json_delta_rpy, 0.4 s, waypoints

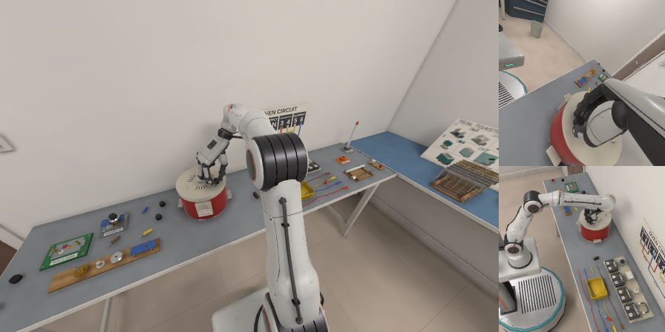R 588 49 180, -1 0 -100, -27 96 0, 16, tips 21 47 176, 35 84 178, 9 85 178, -15 61 79, -31 60 72. Camera 22 123 682, 73 -30 -61, -38 -92 0

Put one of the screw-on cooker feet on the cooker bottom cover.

{"arm": {"position": {"x": 0.1, "y": 0.3, "z": -3.1}, "rotation": {"roll": 0.1, "pitch": 0.0, "yaw": 0.0}, "grip": 0.01, "thumb": {"thumb_x": 1.1, "thumb_y": 18.8, "thumb_z": -5.5}, "index": {"index_x": -1.9, "index_y": -8.3, "index_z": -2.7}, "middle": {"middle_x": -0.3, "middle_y": -10.6, "middle_z": -4.6}, "ring": {"ring_x": -0.4, "ring_y": 0.5, "ring_z": -0.4}, "little": {"little_x": 0.7, "little_y": -0.1, "little_z": 0.0}}}
